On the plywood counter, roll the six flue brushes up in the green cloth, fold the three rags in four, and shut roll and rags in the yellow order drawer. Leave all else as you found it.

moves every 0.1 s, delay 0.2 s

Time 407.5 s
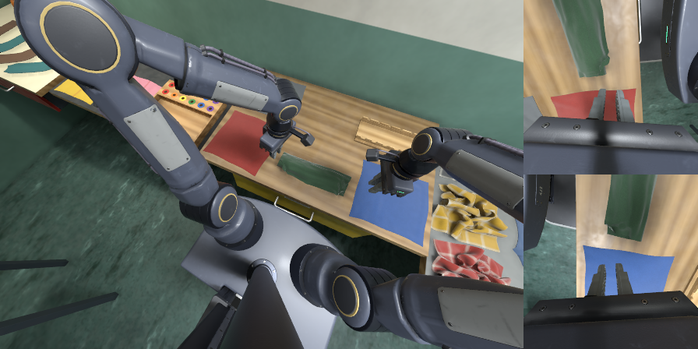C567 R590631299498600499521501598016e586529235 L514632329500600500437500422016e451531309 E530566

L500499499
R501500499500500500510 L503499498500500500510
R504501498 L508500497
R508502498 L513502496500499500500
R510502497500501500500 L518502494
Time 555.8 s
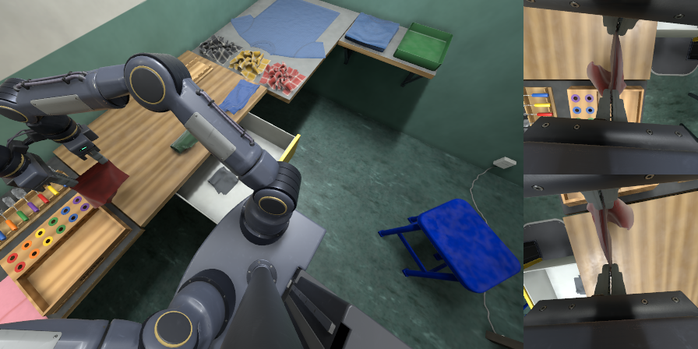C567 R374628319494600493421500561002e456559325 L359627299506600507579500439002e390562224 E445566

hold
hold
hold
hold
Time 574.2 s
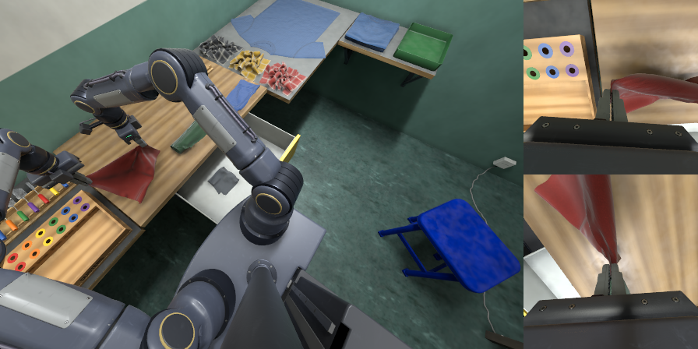C567 R386649349500600500438500578002e460565337 L348649308500600500568500574003e391574244 E445566

hold
hold
hold
hold
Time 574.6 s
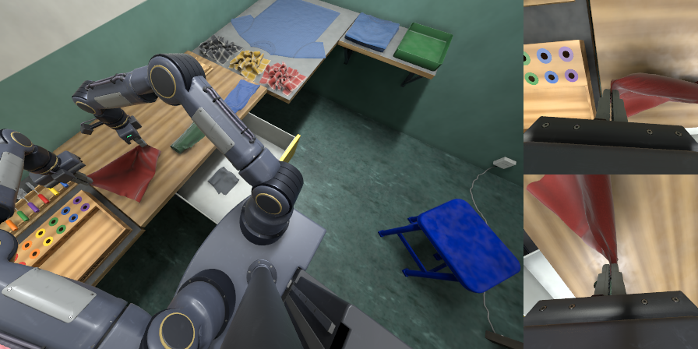C567 R385650350500600500438500578002e458566337 L347650309500600500568500574003e390575245 E445566

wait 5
R501499500500499500500 L500503500
R501499500500497500500 L499509501
R500500501500495500500 L497517502e495518505
R500500502500494500500 L495522503
R500500502500493500500 L494526503
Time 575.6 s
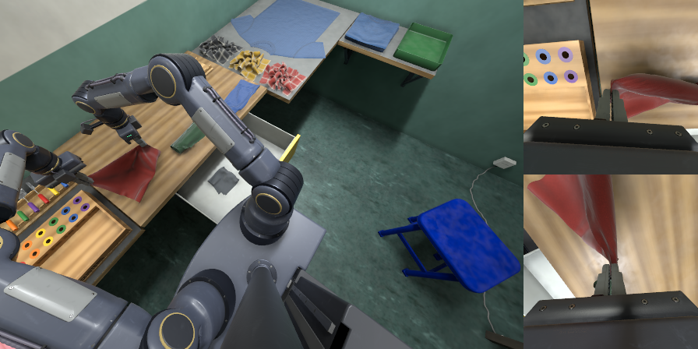C567 R385650350500600500436500576002e458567337 L346653309500600500568500574003e389578246 E445566

R500499502500492500500 L494525503
R499499502500491500500 L495525502
R499499502500491500500 L495524502
R500500502500491500500 L495522503
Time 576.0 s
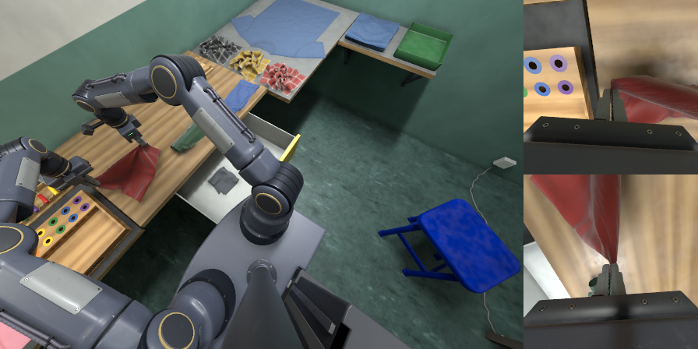C567 R384650351500600500428500569002e458568338 L344663311500600500568500574003e388587249 E445566

R500500502501492501500 L496519502
R500500501501495501500 L498513501
R501499500500497500500 L499507500
L500503500
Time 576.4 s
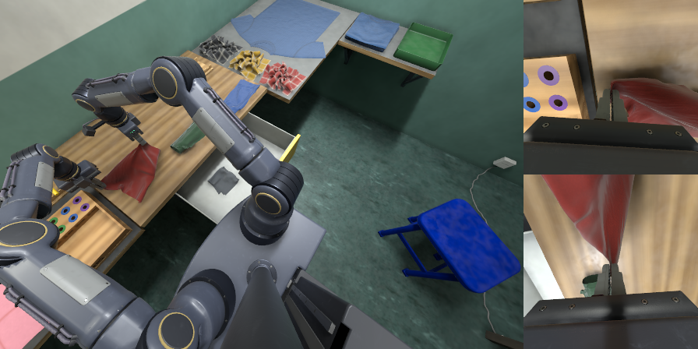C567 R383651352499600500420499560002e458569338 L341672312500600500568500574003e388594252 E445566

R501499500500499500500
hold
hold
hold
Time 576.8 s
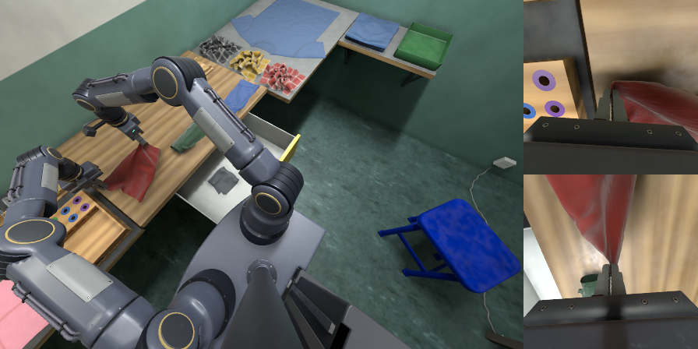C567 R383651352499600500419500558002e458569338 L341674312500600500568500574003e388595252 E445566

L501499498500500500526
hold
hold
hold
hold
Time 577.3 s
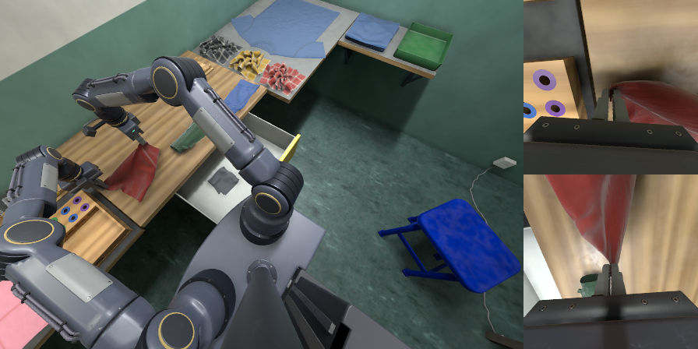C567 R383651352500600500419499558002e458569338 L341674312500600500568500574021e388595252 E445566

hold
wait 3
L501495499500502500500
L502490497500504500500
L503483496500506500500
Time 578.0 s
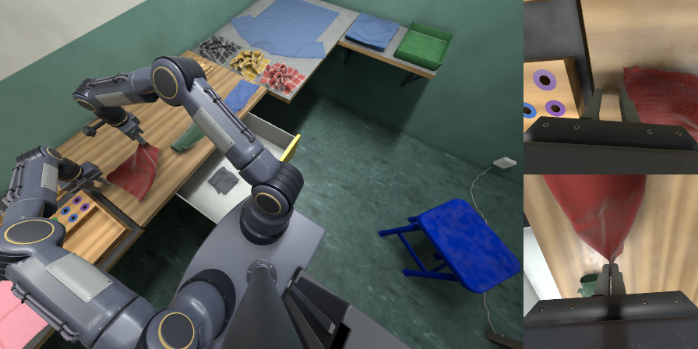C567 R383651352499600500419499558002e458569338 L341674312500600500568500573029e388595252 E445566

L505479494500509500500
L508481495500513500500
L509487496500515500500
L510492497500517500500
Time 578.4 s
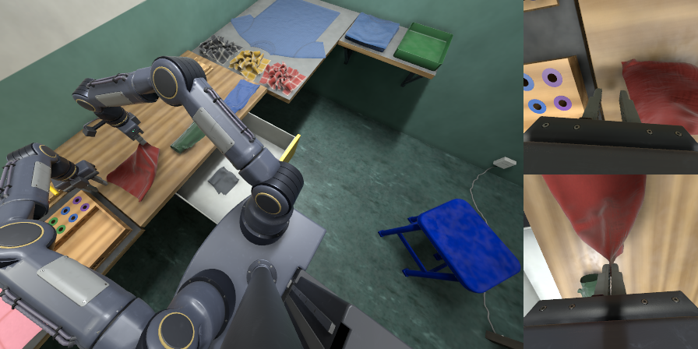C567 R383651352500600500419500558002e458569338 L342667311500600500575500566029e388588249 E445566

L510495497500517500500
L510496497500517500500
L511497497500517500500
L512497497500517500500
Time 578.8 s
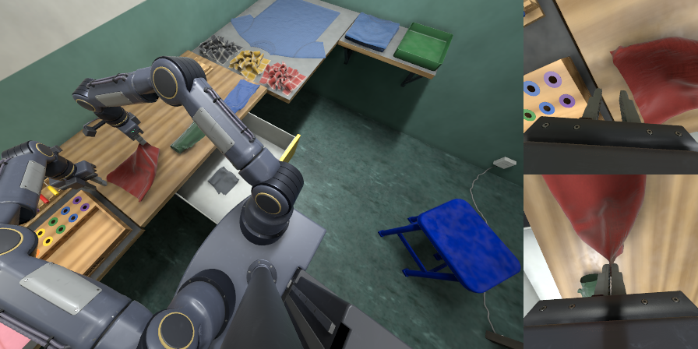C567 R383651352500600500419500558002e458569338 L346664310500600500589500545029e388583246 E445566

L512497497500517500500
L512497497501517500500
L511497497501517500500
L512497497500517500500e497499494
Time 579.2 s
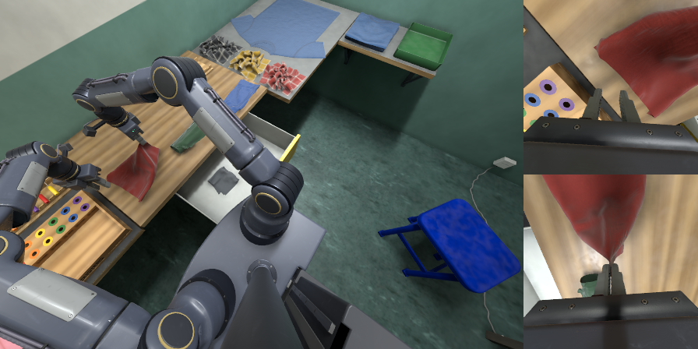C567 R383651352500600500419500558002e458569338 L350663309500600500598500522029e388579243 E445566

L511497498500517500500
L511498497500517500500
L512497497500517500500
L512497498500517500500
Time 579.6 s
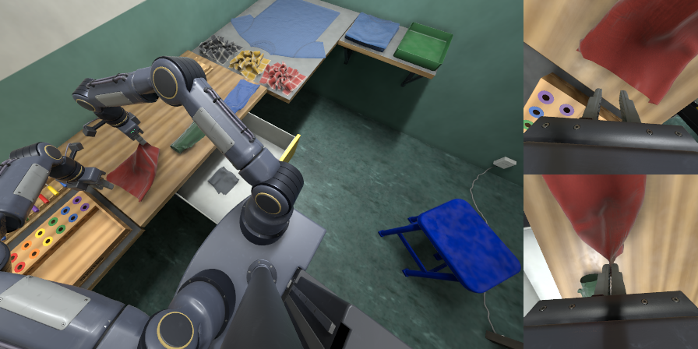C567 R383651352500600500419500558002e458569338 L355662308500600500600500497029e387577240 E445566

L511497498500516500500
L509498498500514500500
L507498497500511500500
L506498498500508500500
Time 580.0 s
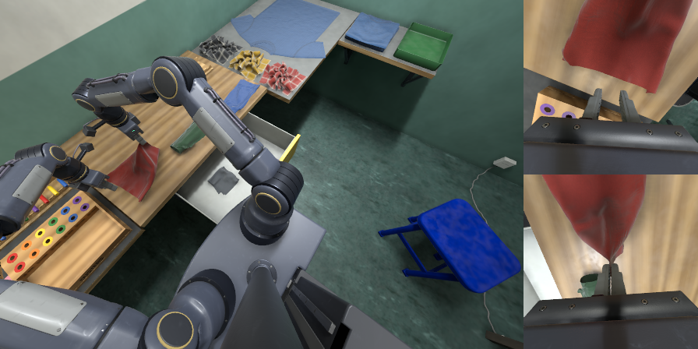C567 R383651352499600500419499558002e458569338 L359661307500600500596500473029e387575238 E445566

L505498499500505500500
hold
hold
hold
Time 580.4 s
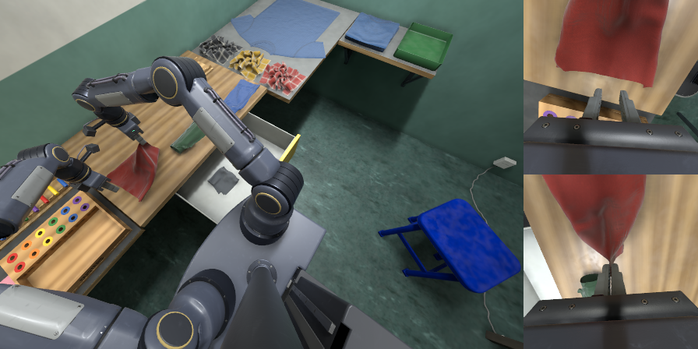C567 R383651352499600500419499558002e458569338 L361661307500600500593500463029e387574237 E445566

L502504502500502500500
L503508505500504500500
L505511507500505500500
L505512508500505500500
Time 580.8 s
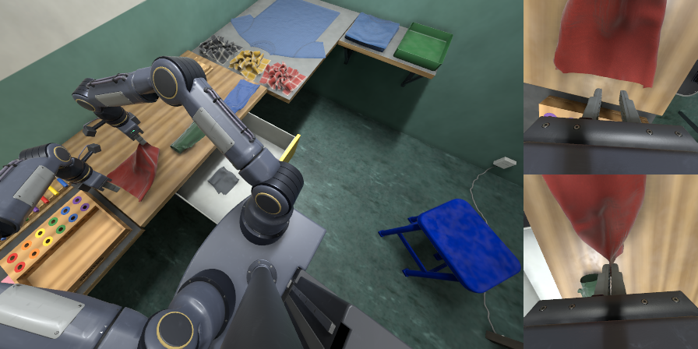C567 R383651352499600500419499558002e458569338 L362663308500600500592500460029e387576239 E445566

L505516509500506500500
L504518508500506500500
L503517505500504500500
L502516502
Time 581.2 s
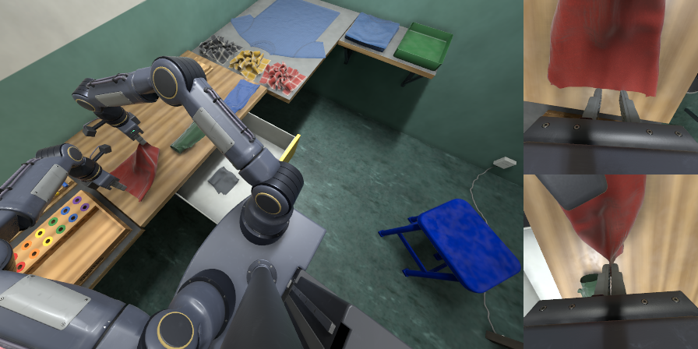C567 R383651352499600500419499558002e458569338 L363669312500600500588500453029e387581243 E445566

L501513500
L501510499
L501507499
L501504499
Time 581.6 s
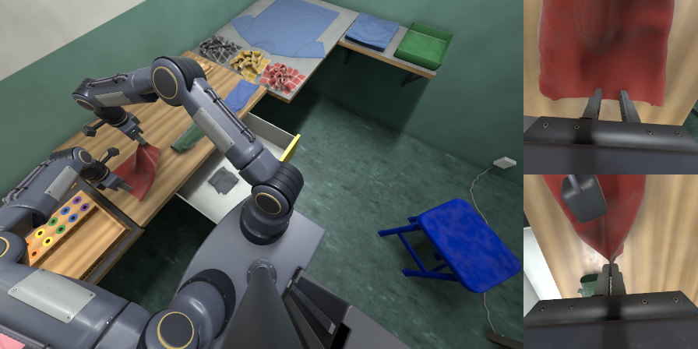C567 R383651352499600500419499558002e458569338 L364675312500600500588500452029e386584244 E445566

hold
hold
L501500500500500501497
hold
hold
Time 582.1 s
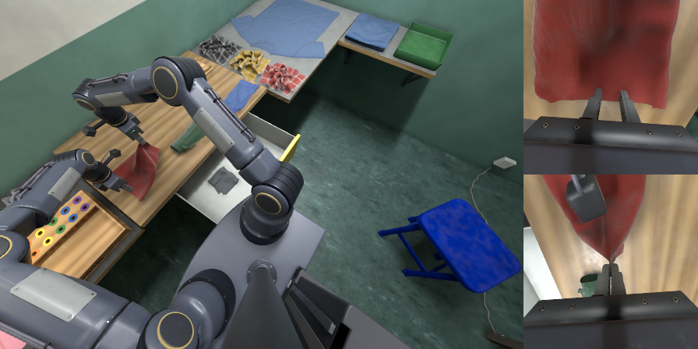C567 R383651352499600500419499558002e458569338 L364676312500600500588500452029e386584245 E445566

hold
L500500499500500500497
hold
L501500499500500500497
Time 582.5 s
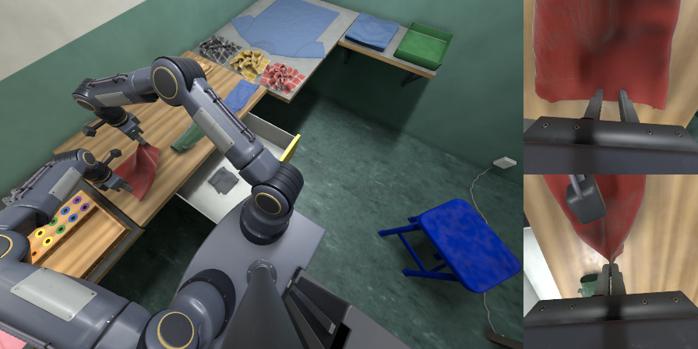C567 R383651352499600500419499558002e458569338 L364676313499600500588500452023e386584245 E445566

hold
L501500499501500500497
hold
L501500499500500500497
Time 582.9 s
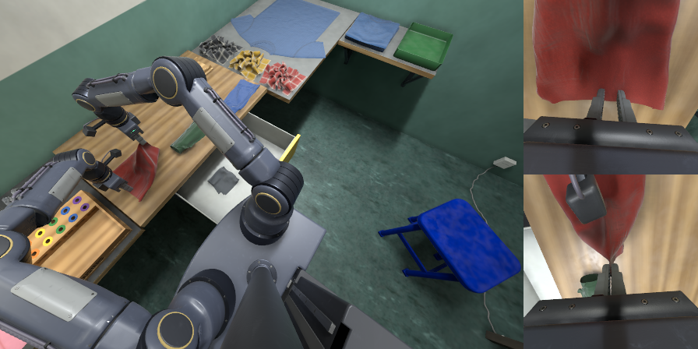C567 R383651352499600500419499558002e458569338 L364676312500600500588500452018e386584244 E445566

hold
L501500500500500500497
hold
L501500499500500500497
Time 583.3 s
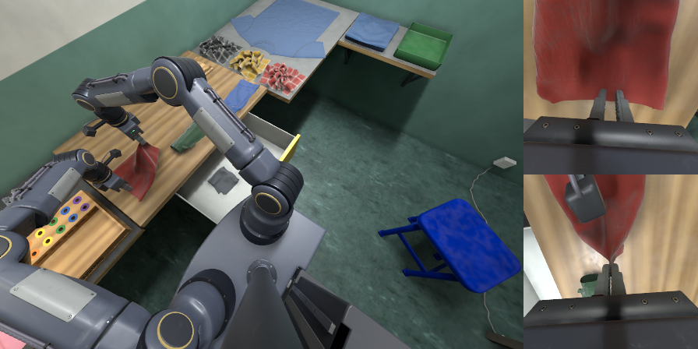C567 R383651352499600500419499558002e458569338 L364676312500600500588500452012e386584244 E445566

hold
L500500499500500500497
hold
L501500500500500500497
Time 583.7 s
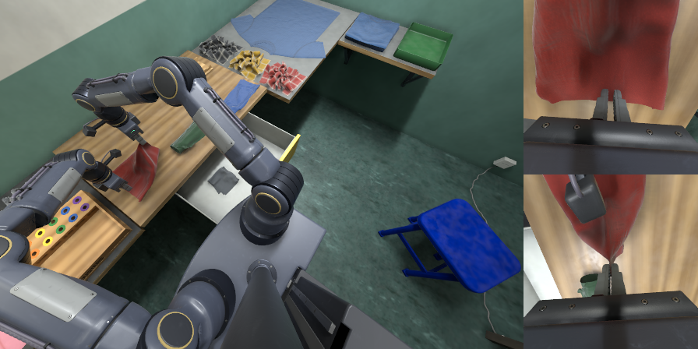C567 R383651352499600500419499558002e458569338 L364676312500600500588500452003e386584244 E445566

hold
hold
hold
hold
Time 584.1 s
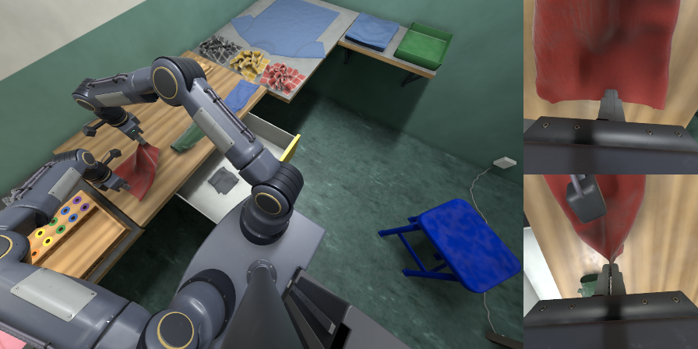C567 R383651352499600500419499558002e458569338 L364676313500600500588500452000e386585245 E445566

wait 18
L501496499
L501493499
L501490500
L501489500
L501490500
L501493499
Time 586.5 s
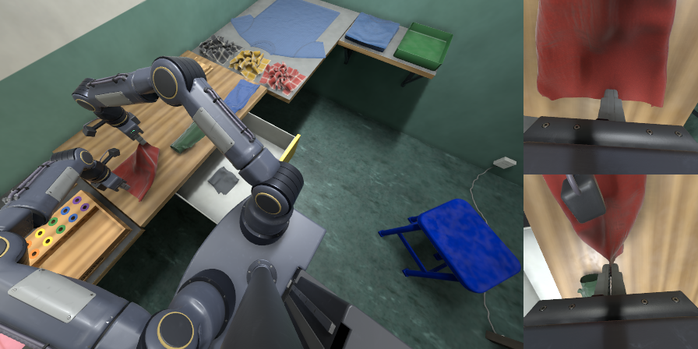C567 R383651352500600500419500558002e458569338 L364674313500600500588500452000e387583244 E445566

hold
hold
hold
L500499499500500500540
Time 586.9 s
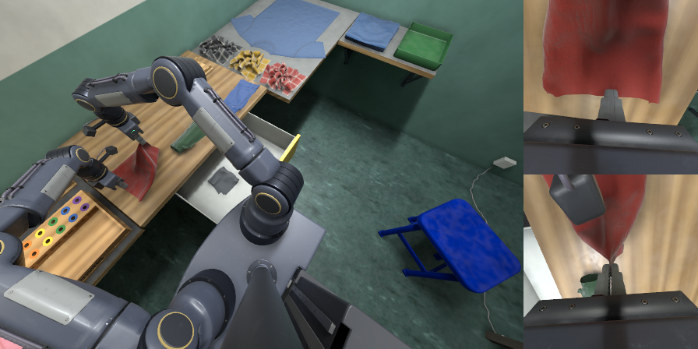C567 R383651352499600500419499558002e458569338 L364671313500600500588500452000e387582244 E445566

hold
hold
hold
hold
hold
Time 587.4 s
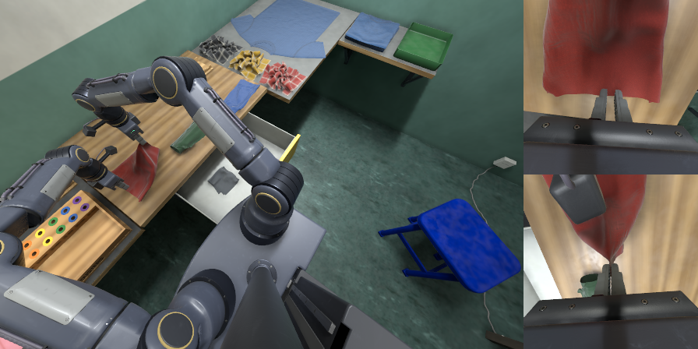C567 R383651352499600500419499558002e458569338 L363671312500600500588500452026e387582244 E445566

hold
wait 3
L501502500500500500508
L501504500
L501506500
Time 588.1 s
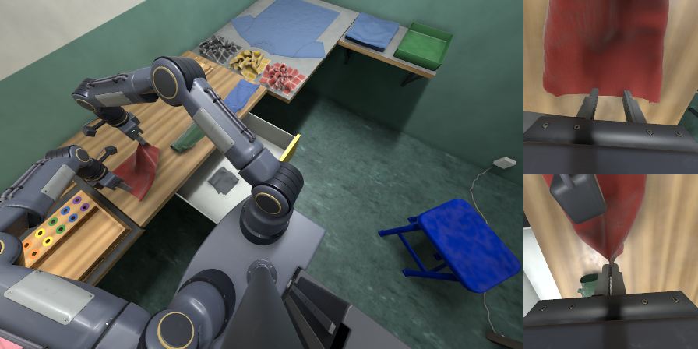C567 R383651352499600500419499558002e458569338 L363672313500600500588500452040e387582244 E445566

L500506500
L500507500
L500507500
L500505500
